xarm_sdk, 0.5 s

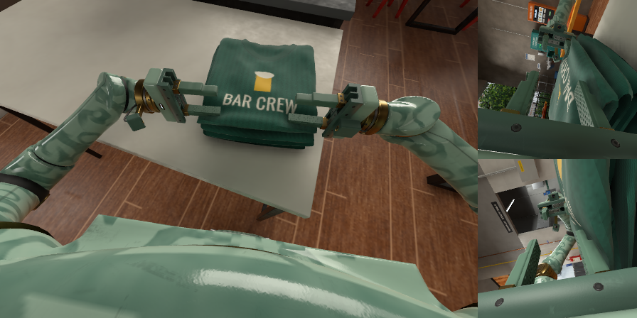R 455 -80 109, 3 100 -3, 1 -3 -100, 48. L 451 98 108, 5 -100 -1, 0 1 -100, 49. Base. Head 8 66. Camera 208 8 372, 40 6 -91, 14 -99 0
right.set_servo_cartesian([454.5, -80.3, 109.1, -91.6, -0.4, -1.5])
right.set_gripper_position(370)
left.set_servo_cartesian([451.5, 98.1, 108.1, -90.5, 0.2, -177.0])
left.set_gripper_position(376)
base.move(0.0, 0.0, 0.0)
head.move(8.1, 65.9)

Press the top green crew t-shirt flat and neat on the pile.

right.set_servo_cartesian([462.1, -80.0, 139.0, -91.7, 0.1, -1.0])
right.set_gripper_position(371)
left.set_servo_cartesian([457.9, 97.9, 137.8, -91.1, 0.0, -177.3])
left.set_gripper_position(379)
